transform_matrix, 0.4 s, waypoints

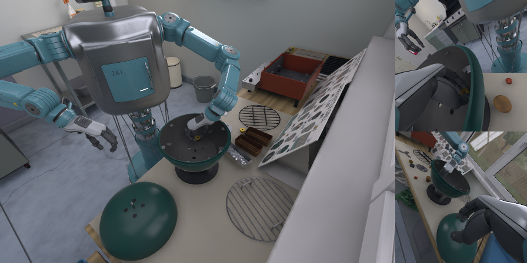R 480 -139 1002, 6 8 -100, 54 84 10, 33, tips 15 23 124, 23 71 125, 7 71 125. L 469 198 899, -6 3 -100, 23 97 2, 15, tips 24 -32 123, 24 -63 126, 5 -61 123. Base. Camera 1033 8 1492, -69 23 -68, 36 93 -5
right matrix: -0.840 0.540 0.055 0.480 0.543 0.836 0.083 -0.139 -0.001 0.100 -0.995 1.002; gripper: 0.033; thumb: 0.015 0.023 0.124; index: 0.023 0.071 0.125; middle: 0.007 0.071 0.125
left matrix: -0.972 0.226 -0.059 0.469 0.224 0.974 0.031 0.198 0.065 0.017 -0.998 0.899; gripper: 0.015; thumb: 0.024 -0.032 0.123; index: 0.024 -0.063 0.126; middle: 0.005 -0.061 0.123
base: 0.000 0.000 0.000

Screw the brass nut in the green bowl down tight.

right matrix: -0.840 0.540 0.055 0.479 0.543 0.836 0.084 -0.139 -0.001 0.100 -0.995 1.003
left matrix: -0.967 0.248 -0.058 0.469 0.246 0.969 0.038 0.199 0.065 0.022 -0.998 0.899; gripper: 0.001; thumb: 0.020 -0.049 0.117; index: 0.022 -0.052 0.121; middle: 0.005 -0.056 0.121
